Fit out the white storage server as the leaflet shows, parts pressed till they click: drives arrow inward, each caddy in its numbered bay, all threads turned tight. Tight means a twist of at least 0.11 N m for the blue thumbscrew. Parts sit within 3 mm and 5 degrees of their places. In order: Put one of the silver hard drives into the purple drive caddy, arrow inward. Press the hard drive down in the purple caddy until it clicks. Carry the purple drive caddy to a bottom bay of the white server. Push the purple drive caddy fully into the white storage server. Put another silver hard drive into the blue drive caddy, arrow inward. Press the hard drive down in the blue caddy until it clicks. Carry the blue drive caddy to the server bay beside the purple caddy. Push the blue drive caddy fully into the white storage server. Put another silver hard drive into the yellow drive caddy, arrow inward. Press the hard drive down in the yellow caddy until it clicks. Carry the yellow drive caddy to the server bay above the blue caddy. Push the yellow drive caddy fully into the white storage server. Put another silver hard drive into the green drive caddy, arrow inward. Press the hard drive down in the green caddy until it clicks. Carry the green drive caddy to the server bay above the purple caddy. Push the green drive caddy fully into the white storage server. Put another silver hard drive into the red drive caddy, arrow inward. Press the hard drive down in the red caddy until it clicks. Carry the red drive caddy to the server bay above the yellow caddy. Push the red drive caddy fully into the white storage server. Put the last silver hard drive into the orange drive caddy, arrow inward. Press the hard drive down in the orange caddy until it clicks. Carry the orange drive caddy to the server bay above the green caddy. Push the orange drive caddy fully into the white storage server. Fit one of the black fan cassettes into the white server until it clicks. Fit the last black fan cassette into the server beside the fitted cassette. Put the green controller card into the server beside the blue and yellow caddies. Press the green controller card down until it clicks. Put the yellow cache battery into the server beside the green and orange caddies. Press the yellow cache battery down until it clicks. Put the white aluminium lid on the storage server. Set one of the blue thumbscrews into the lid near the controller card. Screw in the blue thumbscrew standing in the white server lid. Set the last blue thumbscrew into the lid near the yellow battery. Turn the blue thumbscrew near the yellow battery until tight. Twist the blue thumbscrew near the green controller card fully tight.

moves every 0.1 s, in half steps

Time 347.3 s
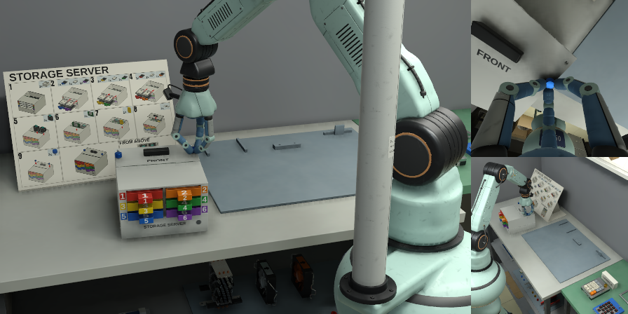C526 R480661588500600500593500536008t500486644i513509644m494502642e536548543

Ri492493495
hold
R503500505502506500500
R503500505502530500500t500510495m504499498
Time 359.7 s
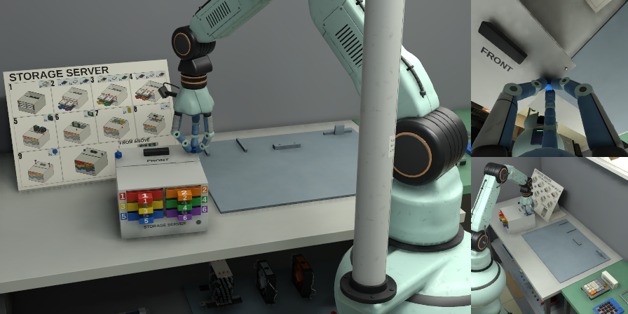C526 R478660589500600500589500545010t500487646i510506646m489508647e535549543

hold
R500500500500516500500
R500500500500530500500
R500500500500522500500
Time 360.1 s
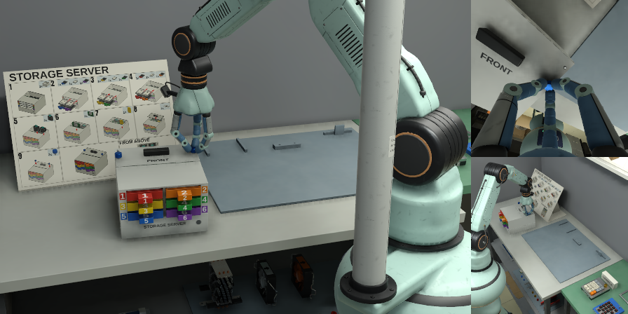C526 R478660589500600500594500535010t500487646i510506646m489508647e535549543

R498500499500508500500
Rt501515492i483495490
R498500500t501515492i491489494
Rt500511494i502493500m511492492
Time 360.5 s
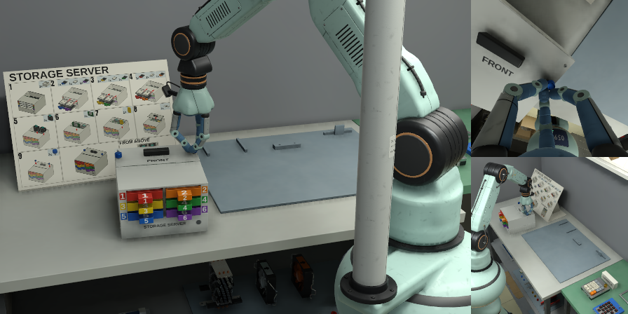C526 R478660588500600500595500532007t500488646i495511640m490494643e535549543

R501500504500492500500t500503499i504499502m500503501
R501500504500484500500t500498500i506502502m495507503
R501500504500474500500t500496500i508503502m493508503
R500500502502462500500t500494500i509504503m492508503
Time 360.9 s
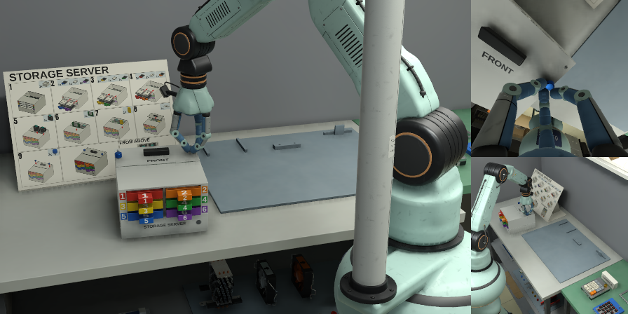C526 R478660589500600500591500542012t500485646i497512641m486497645e535549543

R500502502502444500500t500494500i513504504m493509502
R500500500500426500500t500497500i514498504m498511501
R500500500500418500500m501508500
R500500500500422502500i507496502m502504500
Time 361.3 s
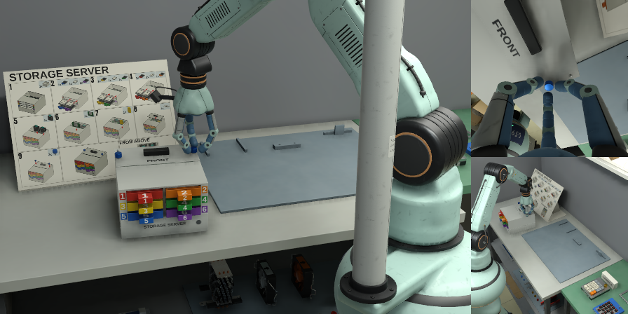C526 R478660589500600500558500581022t500480646i512512645m482509647e535549543

R500500500500452500500i504498501
R500500500500484500500m501500500
Ri502499501
hold
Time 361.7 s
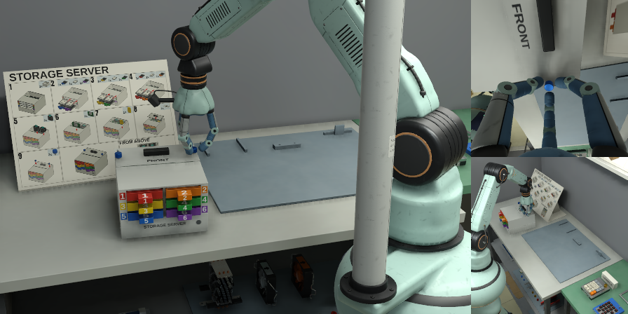C526 R478660589500600500539500592022t500480646i516510646m483510647e535549543

Rt500504500i497498500m504498500
R500500500500496500500i496498500
R500500500500494500500t500504500i496498500m504497500
R500500500500500500500t500504500i496498500m505497500
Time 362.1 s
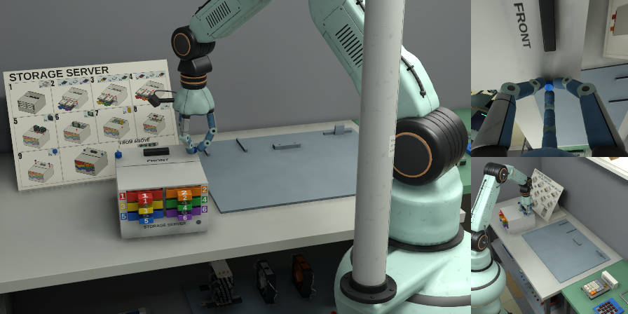C526 R478660589500600500537500593015t500484646i513508647m486508647e535549543

R500500500500508500500t500504500i496497500
R500500500500520500500t500499500i496497500m500500499
R500500500500532500500t500503498i496498498m505497497
R500500500500540500500t500508496i490495494m511493494
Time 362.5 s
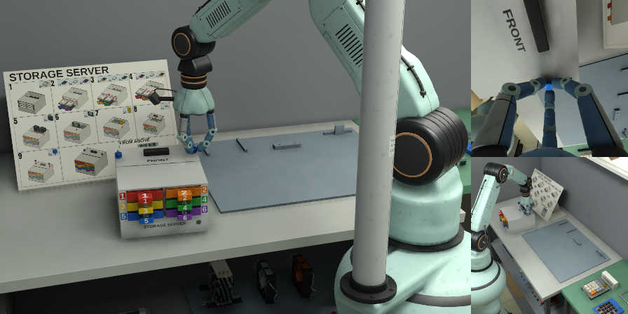C526 R478660589500600500553500585012t500485646i511506647m488508647e535549543

R500500500500544500500t500511495i488494492m514491492
R500500500500546500500i488495493
R500500500500542500500i487496493m512490493
R498500500500526500500m510489493
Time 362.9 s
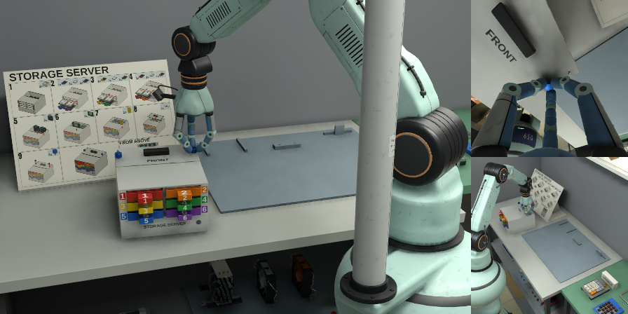C526 R478660589500600500577500564010t500486646i512504646m490509646e535549543

R498500500500510500500i486497493
Rt500510495i485497492m510487492
Rt500511495i484497492m512485491
Rt500509496i487496493m511490493
Rt500503499i496499498m503496498
Rt500499500i501501500m499501500
Rt500496500i503502500m497501500
R500500500t500495500i504503500m496502500
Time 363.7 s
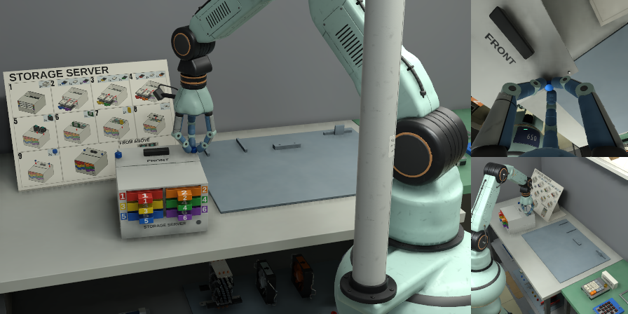C526 R478660589500600500578500563013t500485646i513505646m489511647e535549543

Rt500493500i506505500m493501500
Rt500496500i504504500
Rm496499500
hold
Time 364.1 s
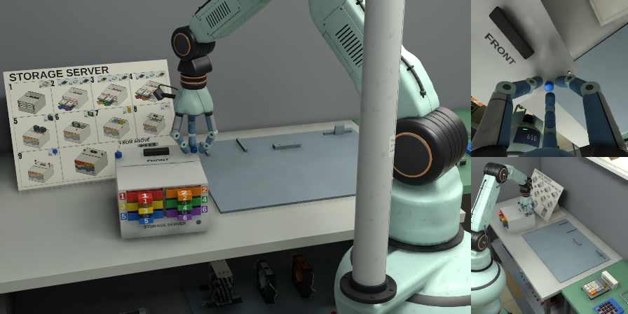C526 R478660589500600500578500563025t500479646i518510646m482511647e535549543

hold
Ri500501501
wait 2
Rt500504500i495497500m505497500
hold
Rt500504501i495497500
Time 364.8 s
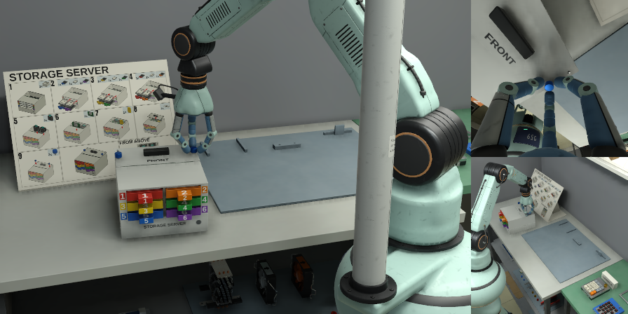C526 R478660589500600500578500563018t500482646i515508647m486508647e535549543

Rt500504501i495497500m505497500
Rt500505500i495497500m505497500
Rt500506500i495497500m501499500
Rt500502499i497499498m503498498
Rt500507496i491495494m510494494
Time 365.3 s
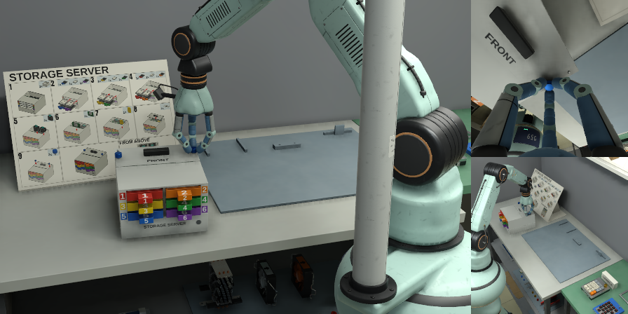C526 R478660589500600500578500563012t500486648i511507648m487508648e535549543

Rt500511494i486492491m516491491
hold
Rt500510495m514492492
hold
R500498500500508500500
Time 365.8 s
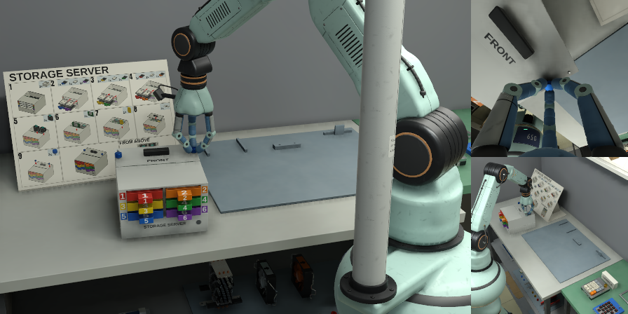C526 R478660589500600500579500562010t500487647i511506647m488507647e535549543

R500498500500524500500
R500500500500534500500
R500498500500538500500
R500498500500538500500
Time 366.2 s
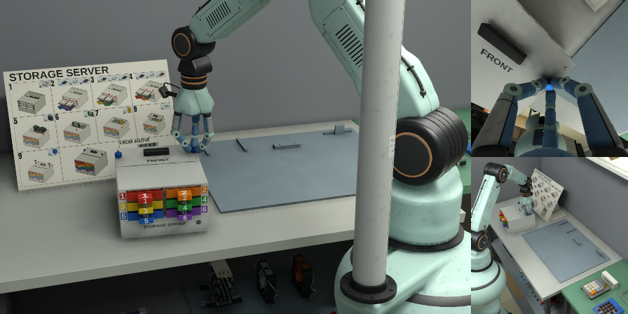C526 R478660589500600500592500540010t500487647i512505647m490509647e535549543

R500500500500536500500i485495492m512490492
R500498500500528500500i485496492m511488492
R500498500500518500500
R500500500500510500500t500510495i483497491m511487492
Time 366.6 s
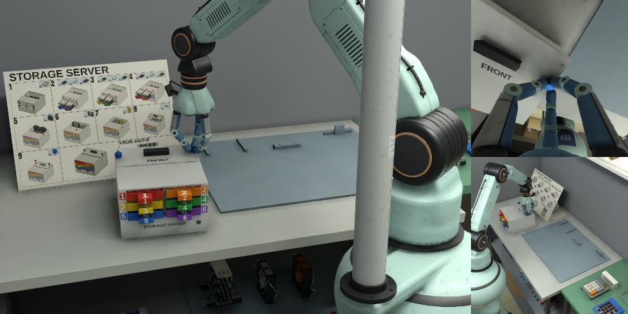C526 R478660589500600500597500523010t500487646i512504647m490509647e535549543

Rt500512494i481496490m513485491
Rt500513493i479496489m514484489
Rm515483489
R500498500i478496488
Rt500513493m514483488
hold
hold
Ri478498488m514482488
hold
hold
Ri477498488m513481488
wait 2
Rt500507497i489497495m508492495
Rt500501500i500499500m501500500
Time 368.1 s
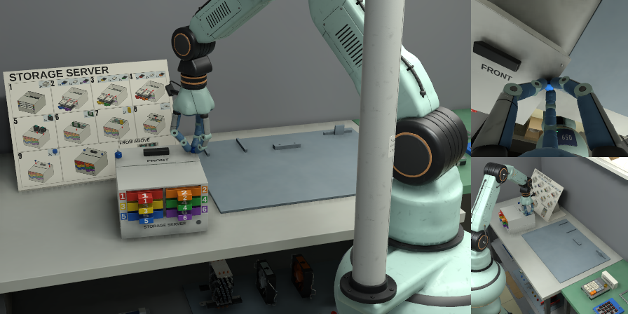C526 R478660589500600500597500522010t500487647i512504647m490509647e535549543

Rt500498500i502501500m498501500
R500498500t500496500i503503500m496501500
Rt500493499i506505499m493502499
Ri505506500m493501500
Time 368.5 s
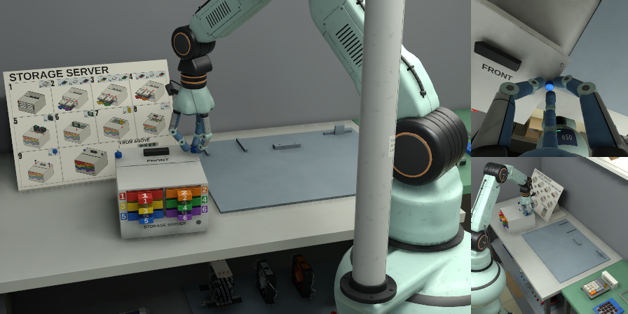C526 R478660589500600500598500522021t500481646i516507646m485511647e535548543

Rt500496500m496500500
Ri501502500
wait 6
R500502500
hold
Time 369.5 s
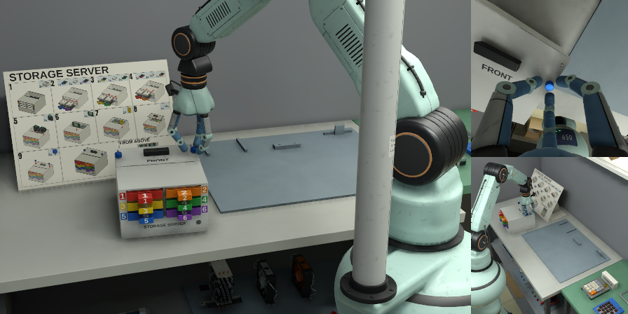C526 R478660589500600500598500522026t500479646i518510646m482511647e535549543

hold
hold
R500500500500458500500t500502499i497499499m503498499
R500500500500414500500t500507497i492496496m509495496
R500500500500400500500t500503499i496498499m504497498
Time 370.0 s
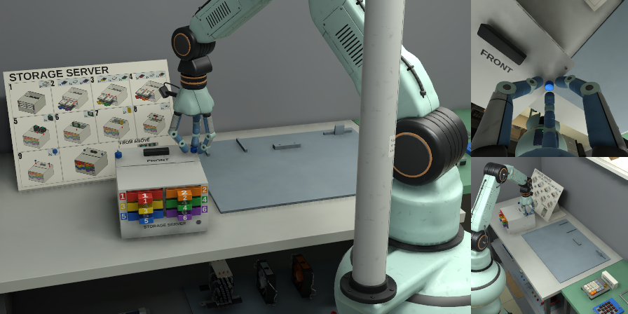C526 R478660589500600500586500551020t500481645i516509645m485509646e535549543

R500500500500406500500t500506498i492496497m508495496
R498500500500440500500t500497502i504502502m495503502
Ri505503502m494504503
Ri507503503m493505503
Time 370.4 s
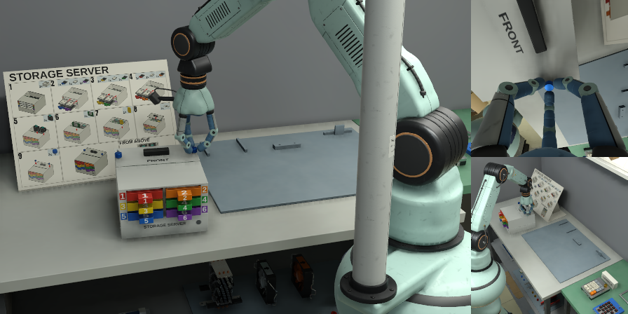C526 R478660589500600500555500584019t500482646i515509645m484509646e535549543

R500500500500500500500i503502501m497502501
Rm500500499
Rt500505500i496497500m505497500
Ri496497500
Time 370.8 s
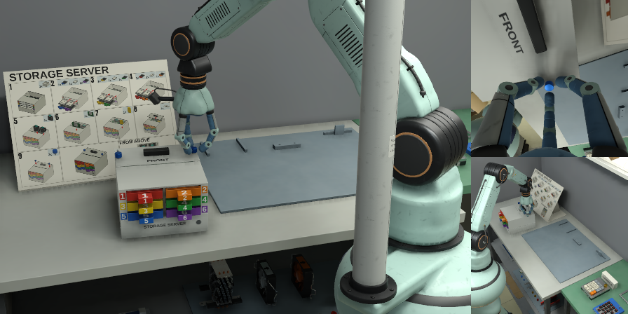C526 R478660589500600500555500584021t500483647i516509647m484510647e535549543

Rt500505500i496497500
Rt500505500i495498500m505497500
Rt500501500i495498500m505497500
Rt500499500i495498500m501499500
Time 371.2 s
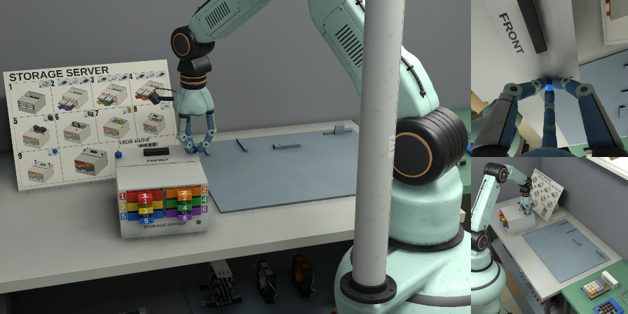C526 R478660589500600500555500584013t500485647i512507647m487508648e535549543

Rt500505498i495497498m506496497
Rt500514493i485491490m517490489
R500500500t500519490i481489486m522488485
Rt500517491m521488486
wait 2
R500498500500502500500
R500498500500516500500
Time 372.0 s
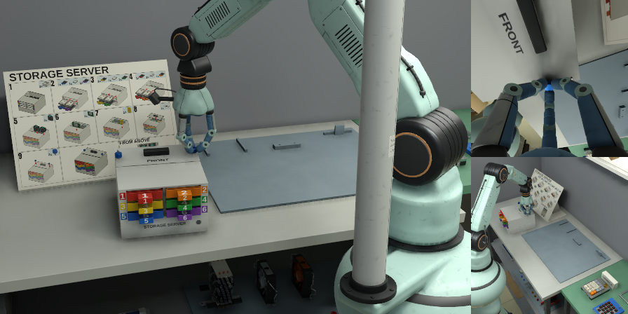C526 R478660589500600500556500583009t500487646i510506646m488507647e535549543

R500498500500532500500
R500498500500538500500
R500498500500538500500
R500498502500532500500i480492488m518485487
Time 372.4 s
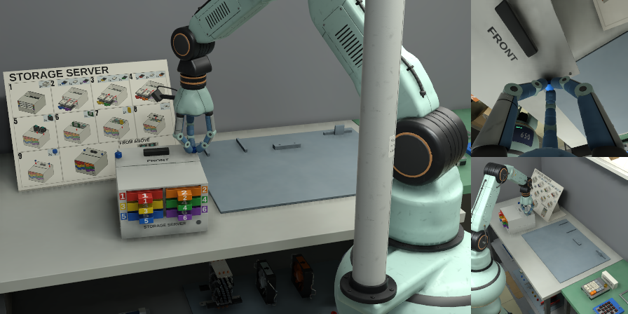C526 R478660589500600500575500566010t500487646i512504646m490509647e535549543

R500498502500528500500
R500498500500520500500t500517491i478492486m518483486
R500498500500510500500t500519489i475491483m520481483
R500498502500504500500t500521488i472490481m522479481
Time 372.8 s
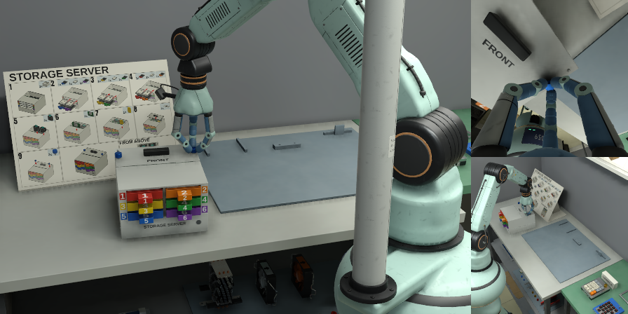C526 R478660589500600500584500555009t500488646i512504646m491509646e535549543

Rt500522487i471490480m523478480
Ri471491480m522478480
hold
hold
R500498500500512500500
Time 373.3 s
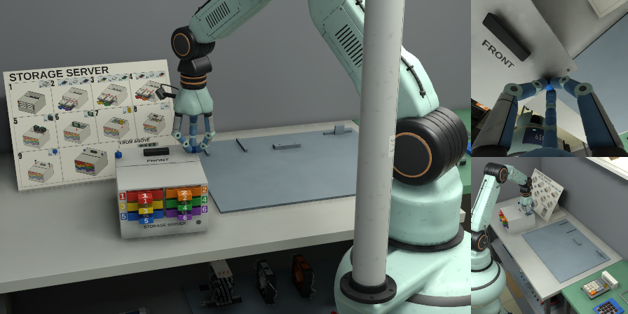C526 R478660589500600500585500553009t500488646i512503646m491509646e535549543

R500498500500524500500i470492480m521477480
R500498502500520500500
R500498502500512500500
Ri470493480m520475480
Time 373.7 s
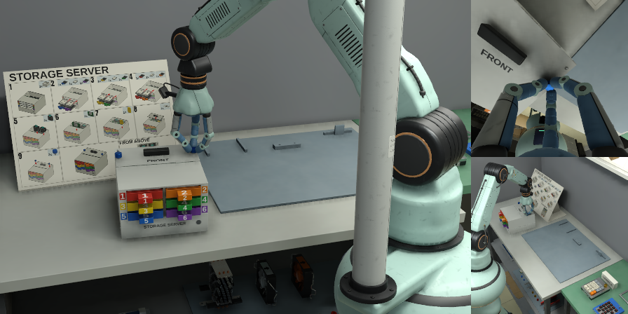C526 R478660589500600500591500542009t500488646i512503646m491509646e535549543

hold
Rt501522487i469494480m520474480
hold
hold
R500498500t501522487i469495480m520473479
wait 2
Rt501522487i469497481m520472479
hold
Rt501513493i482497490m515486489
Rt500501499i498499499m501498499
Rt500498500i502501500m498501500
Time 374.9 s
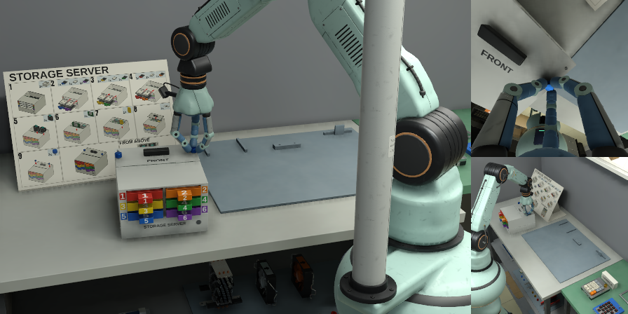C526 R478660589500600500591500542010t500487646i512503646m490510647e535549543

Rt500496500i503502500m496501500
Rt500493500i506505500m493502500
Rt500493500i506506500m493501500
Rt500496500i504505500m495500500
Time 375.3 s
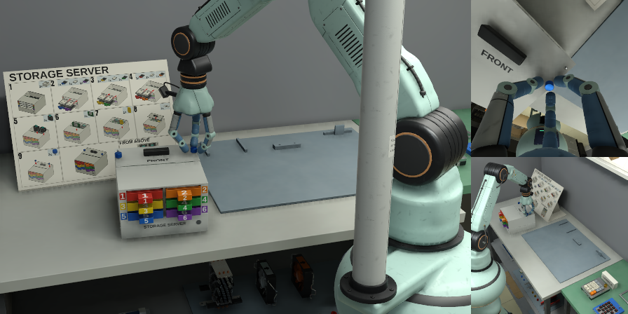C526 R478660589500600500591500542025t500479647i518508646m483512647e535549543

hold
Ri500502501
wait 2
R500486500i499500500
R498470499
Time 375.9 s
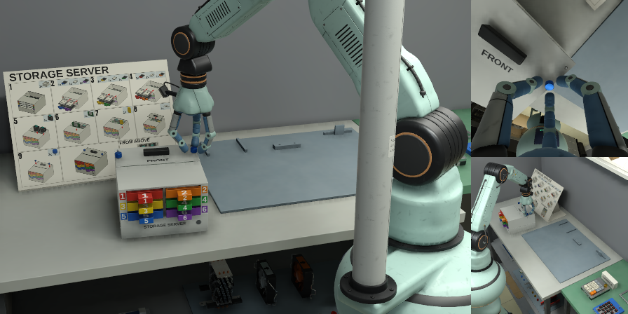C526 R478659589500600500591500542027t500479646i519511647m482511647e535548543

R485468496500496500500
R465476492500488500500
R435484485500478500500
R406492480500470500500
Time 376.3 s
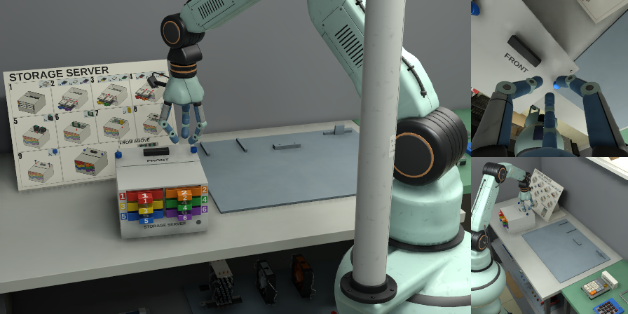C526 R470653587500600500587500550026t500479646i518511647m482511647e533550541

R393498475500464500500
R387500474500462502500
R391504475500464502500
R404506478500468502500
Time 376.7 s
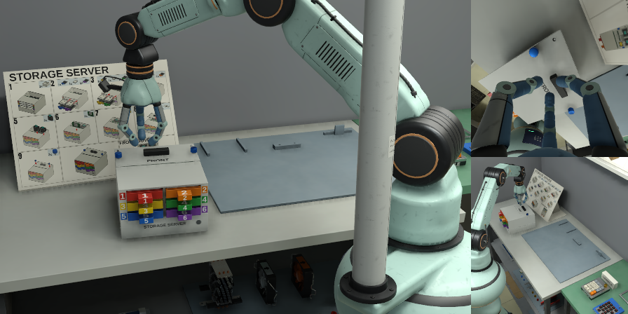C526 R447653582500600500570500571026t500479646i518511647m482511647e519563541

R428508483500476502500
R456508490500486502500
R481504496500494502500
R496500499500498500500
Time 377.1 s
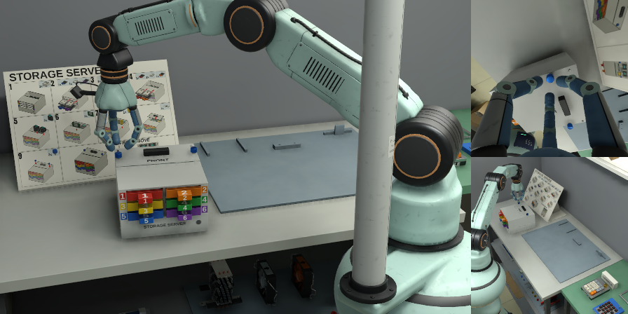C526 R436655579500600500561500579026t500479646i518511647m482511647e512573540

hold
hold
hold
R497512503
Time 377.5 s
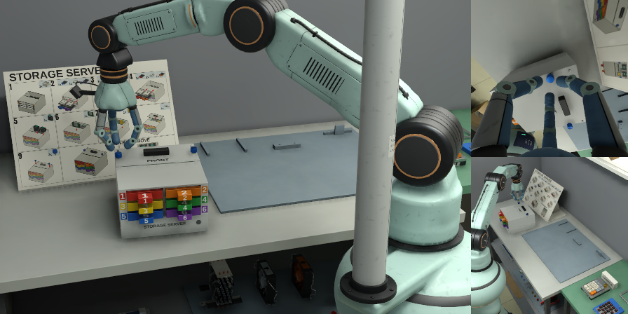C526 R436654579500600500560500580026t500479646i518511647m482511647e511573540

R495524505
R497530505
R499526502
R500514500
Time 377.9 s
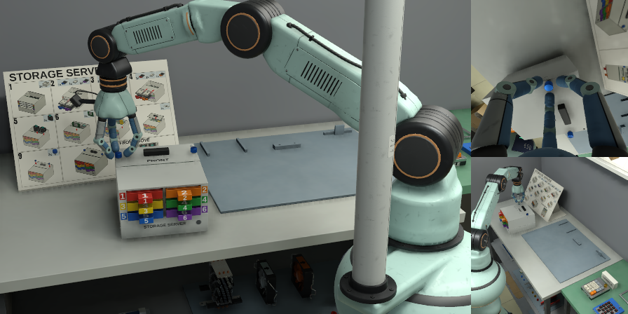C526 R435660580500600500560500580026t500479646i518511647m482511647e510576541

hold
hold
Rt500505500i495497500m505497500
hold
Rt500505500i495497500m505497500
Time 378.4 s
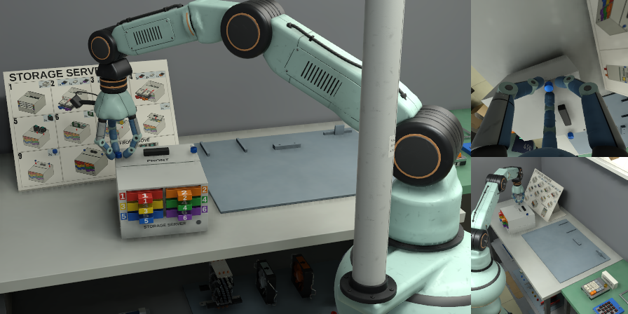C526 R435660580500600500560500580019t500482647i515509647m485509647e510576541

Rt500505500i495497499m505497499
Rt500505500i495497499m501499499
Rt500503500i495497500
Rt500501499i499499499m502498499
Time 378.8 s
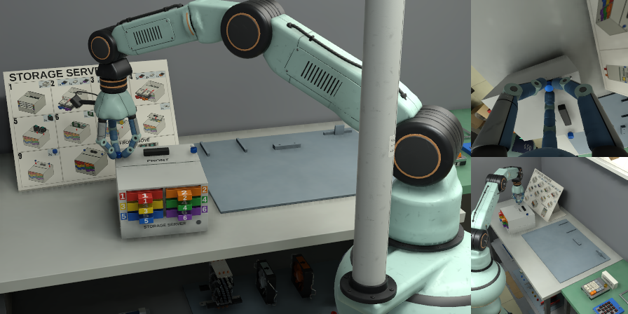C526 R435660580500600500560500580013t500486647i511506647m486509647e510576541

Rt500510495i488493493m514491493
Rt500517490i480488485m523486485
Rt500518490i480488485m523487485
Ri480489486
Ri480489486m522486485
R500498500500502500500
R500498500500518500500
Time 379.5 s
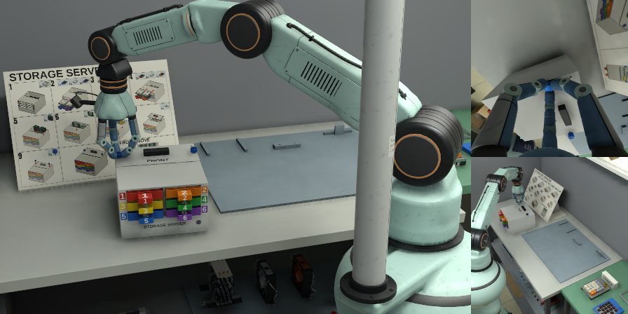C526 R435660580500600500562500578009t500487646i510505646m488508646e510576541

R500498500500534500500
R500498500500540500500
R500498500500540500500
R498498500500540500500i478491485m520484485
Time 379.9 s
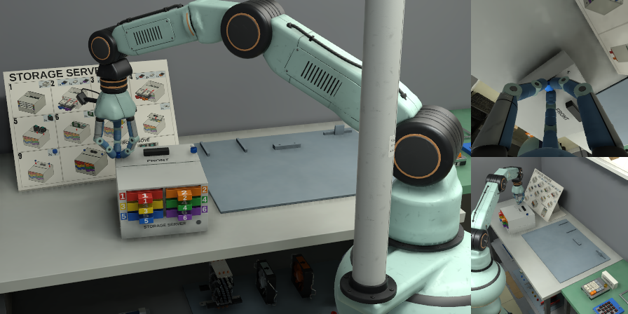C526 R435660580500600500580500560009t500487646i511503646m490509646e510576541

R498498500500536500500t500516491i478493487m518484487
R500498500500530500500t500517490i477493485m519482485
R500498500500526500500t500519489i474492483m521479482
R500498500500518500500t500521487i471491479m523477479
